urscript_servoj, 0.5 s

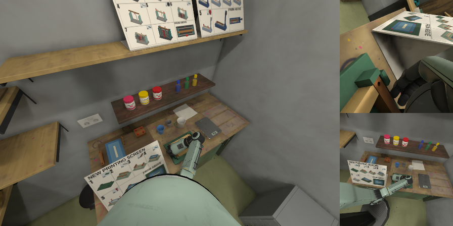R joints 26 13 80 47 -110 -146, 521 -44 43, 42 29 -86, -50 87 5, 38, tips 19 28 148, 30 88 150, 8 84 149, -13 49 78. Torso joints 838. Base. Head -2 47. Camera 110 -3 918, 68 -2 -73, -4 -100 0
servoj([0.4597, 0.2210, 1.4039, 0.8202, -1.9126, -2.5493])
rq_move(170)
set_thumb([0.019, 0.028, 0.148])
set_index([0.030, 0.088, 0.150])
set_middle([0.008, 0.084, 0.149])
set_ring([-0.013, 0.049, 0.078])
set_torso([0.838])
set_base([0.000, 0.000, 0.0000])
set_head([-0.0360, 0.8189])

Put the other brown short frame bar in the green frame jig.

servoj([0.2967, 0.2362, 1.5579, 0.7821, -1.8958, -2.2619])
rq_move(174)
set_thumb([0.019, 0.029, 0.149])
set_index([0.030, 0.085, 0.150])
set_middle([0.008, 0.083, 0.149])
set_ring([-0.013, 0.049, 0.079])
set_base([0.000, 0.000, 0.0005])
